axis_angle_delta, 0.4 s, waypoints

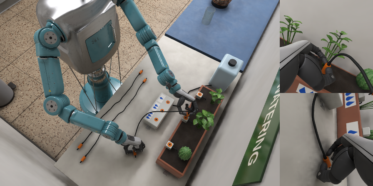R 630 -327 840, 37 -34 -86, 66 75 0, 13, tips 17 27 106, 17 67 108, 7 44 74. L 748 -58 1004, 56 -72 -41, -79 -61 0, 3, tips 19 -33 107, 20 -57 108, 6 -46 62. Base. Camera 773 -510 1914, -28 39 -88, 79 61 2

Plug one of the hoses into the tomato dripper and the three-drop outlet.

right position: 0.0 0.1 0.0; rotation: 0.87 0.49 -0.09 0.7; gripper: 0.5; thumb: 0.1 0.5 0.0; index: 0.0 -0.7 0.0; middle: 0.0 0.0 0.0
left position: 0.0 0.0 0.0; rotation: 0.97 0.15 -0.20 0.9; gripper: 0.1; thumb: 0.1 -0.9 -0.4; index: 0.1 1.0 -0.6; middle: 0.0 0.0 -0.1
base: 0.0 0.0 0.0
